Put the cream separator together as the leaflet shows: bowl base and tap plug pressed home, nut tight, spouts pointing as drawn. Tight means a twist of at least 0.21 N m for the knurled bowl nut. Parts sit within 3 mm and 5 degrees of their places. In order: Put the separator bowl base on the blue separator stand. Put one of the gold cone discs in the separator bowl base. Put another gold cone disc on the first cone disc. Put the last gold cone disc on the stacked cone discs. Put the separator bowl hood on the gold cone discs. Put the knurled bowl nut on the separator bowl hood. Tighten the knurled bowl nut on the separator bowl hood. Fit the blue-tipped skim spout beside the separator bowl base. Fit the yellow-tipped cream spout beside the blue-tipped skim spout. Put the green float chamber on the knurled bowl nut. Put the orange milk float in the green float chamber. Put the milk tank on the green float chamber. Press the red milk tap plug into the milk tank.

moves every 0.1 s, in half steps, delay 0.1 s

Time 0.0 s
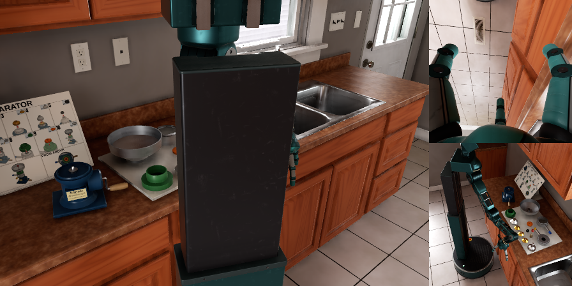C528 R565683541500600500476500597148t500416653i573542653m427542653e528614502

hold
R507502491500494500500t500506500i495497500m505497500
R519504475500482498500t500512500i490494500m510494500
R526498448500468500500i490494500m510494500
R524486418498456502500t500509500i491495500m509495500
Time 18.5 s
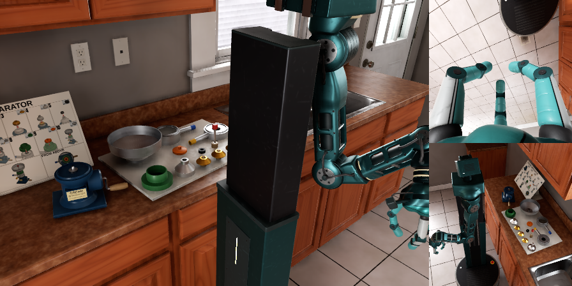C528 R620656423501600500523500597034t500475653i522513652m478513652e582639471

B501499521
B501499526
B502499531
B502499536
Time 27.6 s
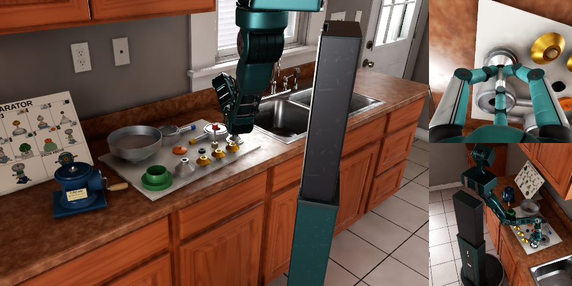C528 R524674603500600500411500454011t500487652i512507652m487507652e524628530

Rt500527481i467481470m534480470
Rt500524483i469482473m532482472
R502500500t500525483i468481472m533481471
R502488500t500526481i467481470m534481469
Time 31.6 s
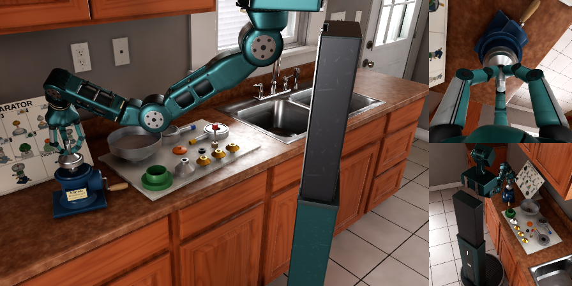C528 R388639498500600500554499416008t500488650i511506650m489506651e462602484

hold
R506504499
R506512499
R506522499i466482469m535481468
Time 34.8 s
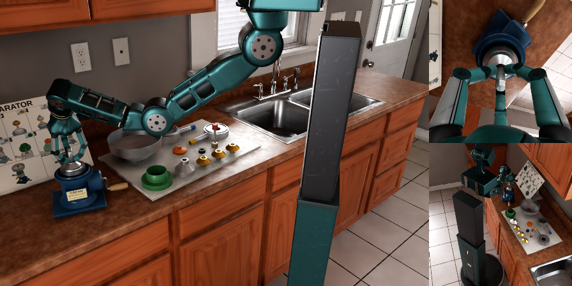C528 R388646497500600500554499416019t500482650i515509651m485509651e464605484

Rt500492501m493504501
Rt500498501
R506500503
hold
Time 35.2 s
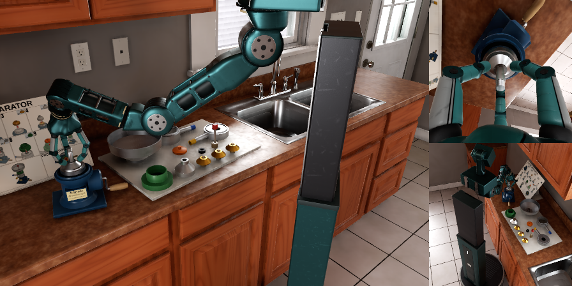C528 R388646497500600500554499416039t500472652i524514652m476514652e464605485

hold
hold
R504462501t500494500i505503500m494503500
R511428505t500488500i510506500m489506500
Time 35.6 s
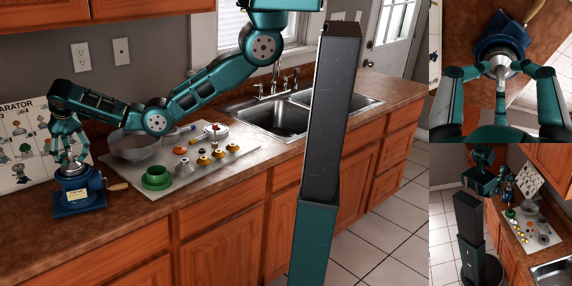C528 R388644498501600500554499416041t500471652i525515652m475514652e464604485

R535416526500506500500t500487500i511507500m488507500
R568436548500512498500t500491500
R593470569500516498500
R608504575500518500500
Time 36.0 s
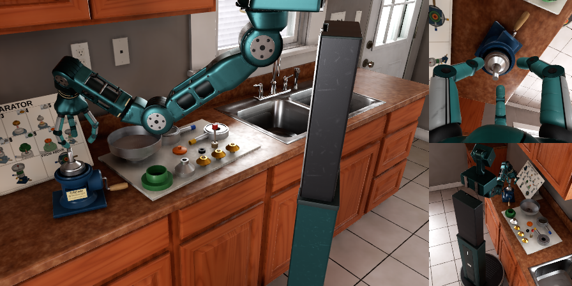C528 R401631508500600500547500411067t500458652i536521652m464521652e466607489

R614530577500522498500
R616542572500522498500
R615546568502522498500
R617548564502524498500
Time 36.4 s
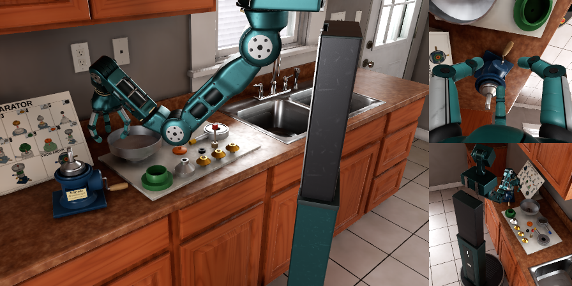C528 R421637521499600500534500406067t500458652i536521652m463521652e480621496

R616548560500526498500
R618548558500528498500
R618548558500530498500
R618550556502530498500
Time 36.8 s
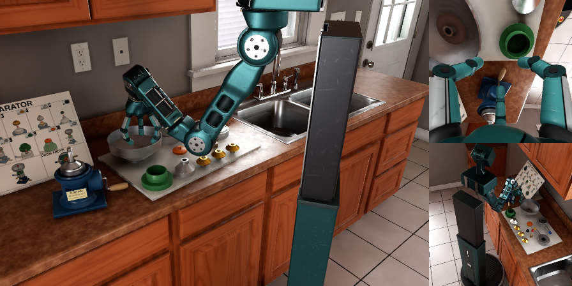C528 R447648534500600499513499401067t500458652i536521652m463521652e498631499

R617550552502532498500
R619550548502534500500
R621550548500538500500
R619550548500540500500
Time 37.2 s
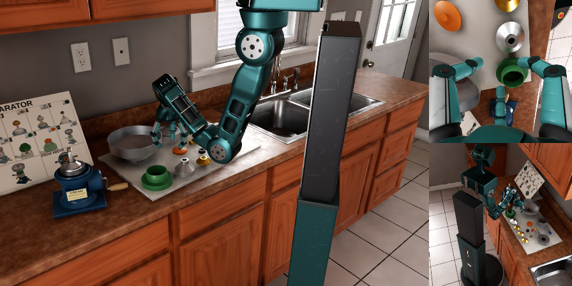C528 R468657543499600500491500400067t500458652i536521652m463521652e515637498

R615548548500542498500
R606546543502540498500
R581542532502530498500
R551536520502518498500
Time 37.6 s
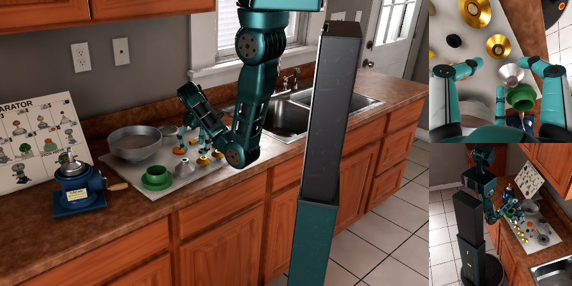C528 R488666552500600499465499406067t500458652i536521652m463521652e526639494

R523522509502508498500
hold
hold
hold
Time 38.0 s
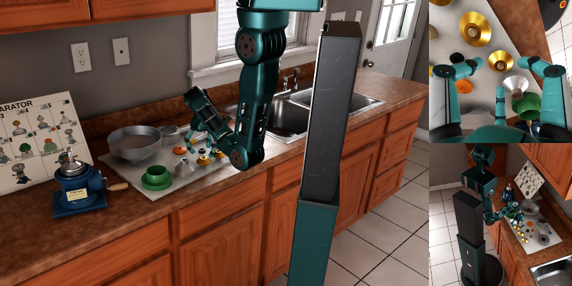C528 R491668553501600500462500408067t500458652i536521652m463521652e528639493

hold
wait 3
R500502500
hold
hold
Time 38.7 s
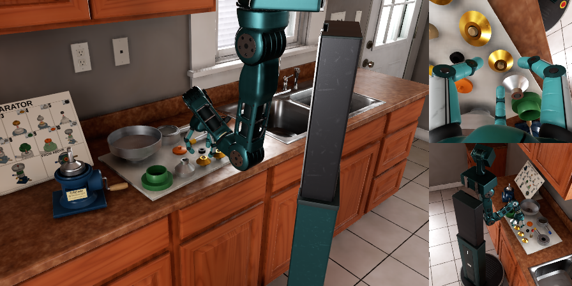C528 R490668553501600500462500408067t500458652i536521652m463521652e528639493

R504500501
R504510501
R504526500500500502500
R504542500
R504548500
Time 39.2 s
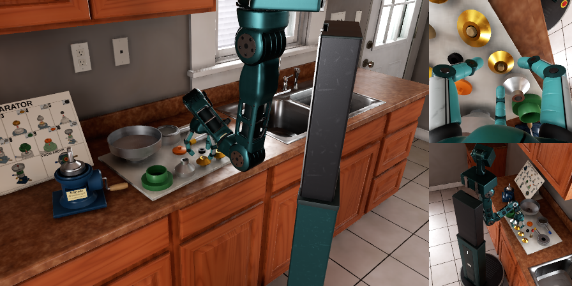C528 R490673553500600500462500408067t500458652i536521652m463521652e529640492

R504544500
R502532500
R502518502
hold
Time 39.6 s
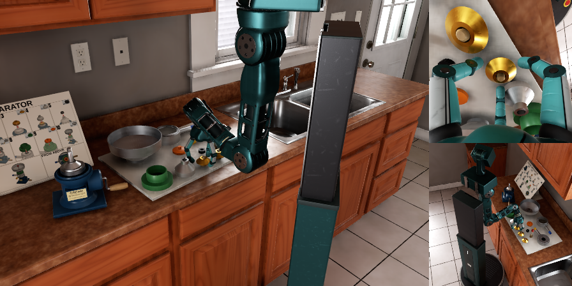C528 R490679553500600500462500408067t500458652i536521652m463521652e531640490

R504504500
hold
hold
Rt500505500i495497500m504497500
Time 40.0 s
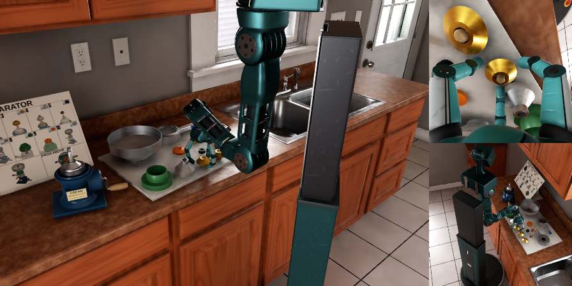C528 R491680553500600500462500408067t500458652i536521652m463521652e531640490

Rt500511500i491495500m509495500
Rt500512500i490494500m510494500
Rt500504500i497498500m503498500
Rt500502499i496498499m504498499
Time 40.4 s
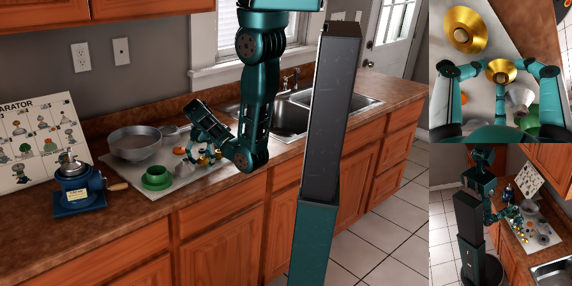C528 R491679553500600500462500408054t500466653i531518653m469518653e531640490

Rt500503498i495497498m505497498
Rt500506498i493496498m507496498
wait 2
R502488502t500505499
R502472500
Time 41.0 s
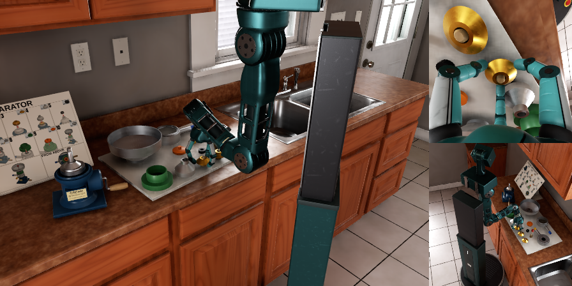C528 R491680553500600500462500408053t500466652i530517652m469518652e531640490

R492444499500498500500
R479424493500492500500
R446418485500480500500
R416428476498468500500
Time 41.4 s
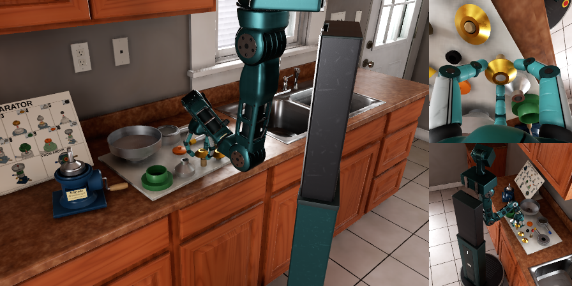C528 R487667552500600501465501406053t500466652i530517652m469518652e525639495

R394438471498464500500
R389444467498464500500
R389450463498464500500
R388452461498466500500
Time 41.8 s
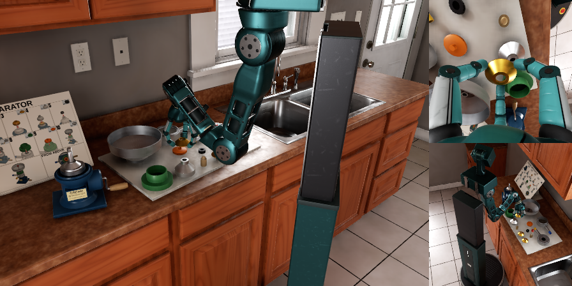C528 R465654546501600500490500401053t500466652i530517652m469518652e510635501

R390454459500468502500
R392454455500470502500
R391458451498472502500
R391460447498472502500
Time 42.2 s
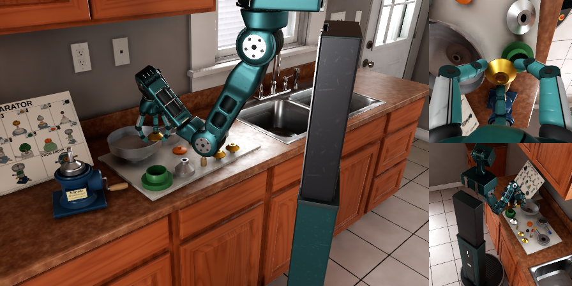C528 R442645537501600500512500401053t500466652i530517652m469518652e492628501

R394462442500474502500
R396462438500474502500
R399462434498476502500
R401464430498476502500
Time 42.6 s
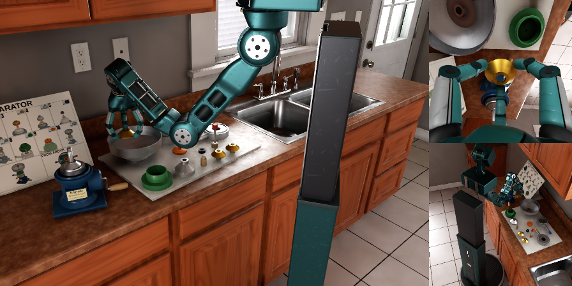C528 R420637525501600500531500405053t500466652i530517652m469518652e477618497

R402466425500478502500
R406472423500478502500
R412484420500478502500
R420498423498480502500
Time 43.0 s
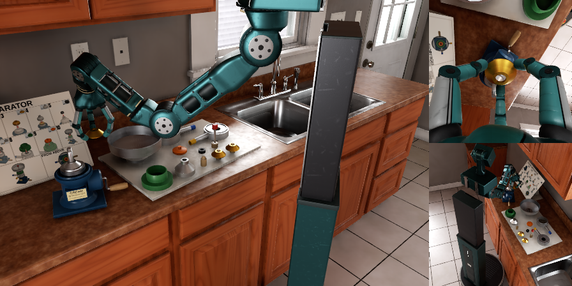C528 R397630507501600500547500412053t500466652i530517652m469518652e465606489

R442510441498486502500
R467518464500492502500
R488516485
hold
